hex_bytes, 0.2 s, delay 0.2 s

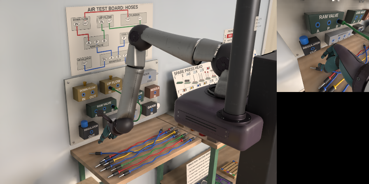R -172 672 1166, -57 81 14, 14 -7 99, 10, tips 15 29 124, 16 65 125, 7 43 74, -9 41 66, -22 39 59. Base. Camera 1604, 0 35 94, 100 0 0

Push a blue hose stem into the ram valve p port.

7D97E48478297F87F3E84800800800800800800800800800800800800800800800800800800
